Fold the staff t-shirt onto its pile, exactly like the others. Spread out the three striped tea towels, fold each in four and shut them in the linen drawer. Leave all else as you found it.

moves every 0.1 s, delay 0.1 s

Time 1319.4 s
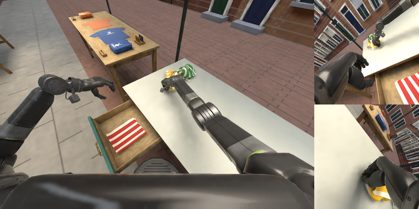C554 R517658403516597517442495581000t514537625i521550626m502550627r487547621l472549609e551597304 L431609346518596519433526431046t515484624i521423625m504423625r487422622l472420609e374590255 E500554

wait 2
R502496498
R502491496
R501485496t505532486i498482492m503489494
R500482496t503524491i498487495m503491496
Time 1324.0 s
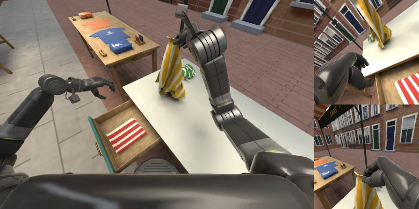C554 R520548371453558566559464573000t514537625i521551626m504551627r487547621l472549609e570594304 L431609346518596519433526431046t515484624i521423625m504423625r487422622l472420609e374590255 E500554

R500468489504511514500e496477514
R500468489503510513500e498473515
R500468488503510513500e500468515
R501468489504511513500e500466515
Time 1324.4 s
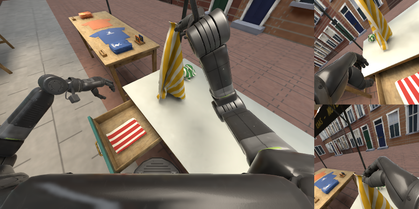C554 R519536368453546575573473563000t514537625i521551626m504551628r487547621l472549609e569587309 L431609347518596519433526431046t515484624i521423625m504423625r487422622l472420609e374589255 E500554

R501468489504511513500e493469513
R500468489504511513500e483474512
R498467489504510514500e472480510
R498468489504510513500e447497504
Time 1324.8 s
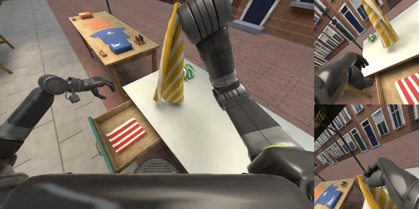C554 R519521364459532585587487547000t514537625i521551626m504551628r487547621l472549609e563572315 L431609346518596519433526431046t515484624i521423625m504423625r487422622l472420609e374589255 E500554

R499468490504510513500e432504499
R500476492502509511500t503521492i499488495m500491495e443502496
R501483494502507508500t503524491i499486495m500490495e463497496
R503489496502504504500t504527489i498485494m501489494e482497498
